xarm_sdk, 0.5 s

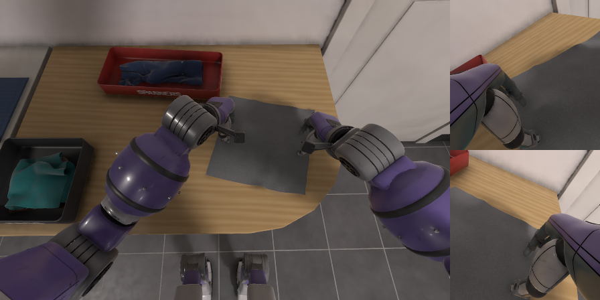R 395 -197 31, 4 17 -98, 98 -21 0, 26, tips 15 18 125, 15 75 125, 6 44 75, -10 40 66. L 431 -11 31, -3 -18 -98, -98 21 -1, 26, tips 15 -18 124, 15 -75 125, 6 -43 75, -10 -40 66. Base. Head 0 66. Camera 147 0 536, 41 0 -91, 0 -100 0
right.set_servo_cartesian([394.8, -196.8, 31.2, -179.9, -10.2, 77.8])
right.set_gripper_position(229)
right.move_thumb(14.9, 18.4, 124.8)
right.move_index(15.3, 75.0, 125.3)
right.move_middle(6.2, 43.5, 74.7)
right.move_ring(-10.0, 40.1, 65.7)
left.set_servo_cartesian([430.7, -11.1, 30.7, -179.7, -10.3, -102.0])
left.set_gripper_position(234)
left.move_thumb(14.9, -18.0, 124.3)
left.move_index(15.4, -75.4, 125.0)
left.move_middle(6.2, -43.4, 74.5)
left.move_ring(-9.8, -39.9, 65.9)
base.move(0.0, 0.0, 0.0)
head.move(0.0, 66.0)

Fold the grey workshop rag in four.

right.set_servo_cartesian([393.6, -198.0, 18.2, -179.9, -10.1, 76.8])
right.set_gripper_position(230)
right.move_thumb(15.1, 18.2, 124.3)
right.move_index(15.2, 74.5, 125.0)
right.move_middle(6.2, 42.9, 74.3)
right.move_ring(-10.0, 40.1, 65.6)
left.set_servo_cartesian([432.8, -10.9, 19.0, -179.8, -9.8, -103.4])
left.move_thumb(14.6, -18.2, 124.3)
left.move_middle(5.7, -44.0, 74.3)
left.move_ring(-9.9, -40.2, 65.6)
base.move(0.1, 0.0, 0.0)
head.move(0.0, 65.9)
